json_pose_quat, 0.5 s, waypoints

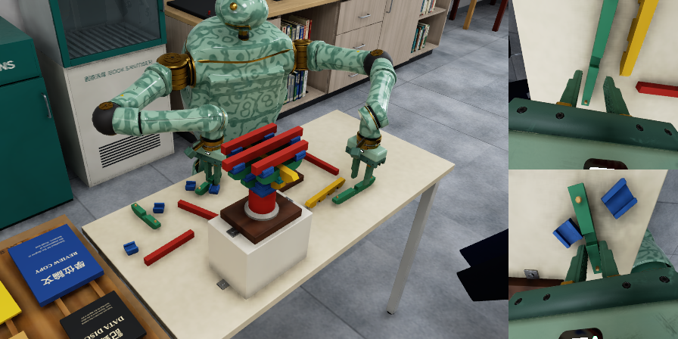R 440 -216 821, 0 0 -100, -81 -59 0, 20. L 635 189 852, -1 0 -100, -96 -29 1, 34. Base. Camera 1509 -569 1642, -74 34 -57, 40 92 3
{"right": {"position": [0.440, -0.216, 0.821], "rotation": [0.001, 0.892, -0.452, 0.000], "gripper": 0.020}, "left": {"position": [0.635, 0.189, 0.852], "rotation": [0.001, 0.804, -0.594, -0.004], "gripper": 0.034}, "base": [0.000, 0.000, 0.000]}

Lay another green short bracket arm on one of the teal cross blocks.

{"right": {"position": [0.440, -0.216, 0.839], "rotation": [0.001, 0.890, -0.456, -0.001], "gripper": 0.000}}
